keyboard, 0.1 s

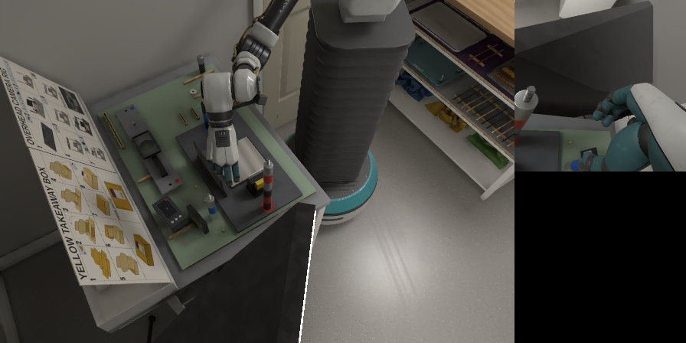R -74 869 543, 1 100 0, 9 0 -100, 42, tips 15 18 124, 24 76 126, 6 76 126, -10 40 66, -21 39 60. Base. Camera 1948, -1 85 53, 100 1 0

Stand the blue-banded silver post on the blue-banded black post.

> a16 f12 s3 e3 x1
